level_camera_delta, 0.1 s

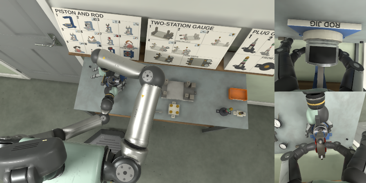R -167 1081 397, -1 100 0, -99 -1 14, 20, tips 0 -19 129, 23 102 129, 0 18 131, -23 102 129. L -159 1251 428, 11 50 86, -99 -1 14, 77, tips 0 52 145, 23 -78 145, 0 -43 144, -23 -77 145. Base. Camera 1307, 0 96 27, 100 0 0

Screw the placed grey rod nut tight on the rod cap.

R498485484500500500499t500500500i500500500m500500500r500501499 L500500500500500500485t500485500i500499500m500521496r500500500 B500500500
